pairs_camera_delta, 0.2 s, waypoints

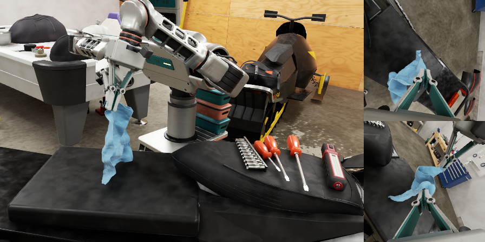R -237 -58 1030, 16 77 -62, -38 -53 -76, 1. L -200 -46 884, -29 95 8, -79 -19 -58, 1. Camera 1340, 4 -92 -39

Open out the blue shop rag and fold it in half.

R: position x=-16 y=-104 z=+0 rotation rx=+0.5 ry=-8.5 rz=+6.8 grip=-1 | L: position x=-63 y=-32 z=-73 rotation rx=-13.7 ry=+27.6 rz=+1.9 grip=-1
